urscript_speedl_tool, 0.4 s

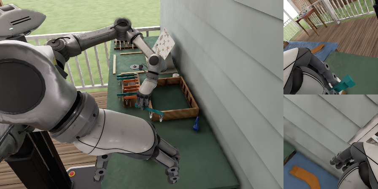R -27 305 196, 0 100 0, 100 0 10, 104, tips 9 -10 133, 25 112 135, 7 113 135, -11 113 131. L -18 642 768, -5 100 -5, 46 7 88, 1, tips 17 -43 134, 26 -60 135, 7 -60 135, -11 -47 60. Base. Camera 852, -2 59 80, 100 4 0

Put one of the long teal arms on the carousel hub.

speedl(in_tool([0.000, 0.000, 0.000, 0.00, 0.00, 0.00]), a=5) # right
rq_move(0) # right
set_thumb([0.000, 0.000, 0.000]) # right
set_index([0.000, 0.000, 0.000]) # right
set_middle([0.000, 0.000, 0.000]) # right
set_ring([0.000, 0.000, 0.000]) # right
speedl(in_tool([-0.211, -0.105, 0.035, 0.00, -0.07, -1.11]), a=5) # left
rq_move(255) # left
set_thumb([0.000, 0.000, 0.000]) # left
set_index([0.000, 0.000, 0.000]) # left
set_middle([0.000, 0.000, 0.000]) # left
set_ring([0.000, 0.000, 0.000]) # left
set_base([0.000, 0.000, 0.000])
